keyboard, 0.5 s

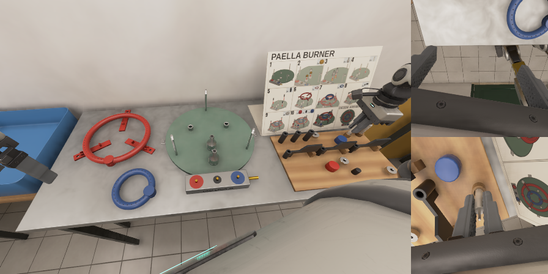R 563 433 388, 0 100 0, 7 0 100, 11. L -358 275 132, 0 100 0, 99 0 -14, 110. Base. Head -22 52. Camera 1341, 0 78 62, 100 0 0

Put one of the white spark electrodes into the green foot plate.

R> a38 r44 w2 x3
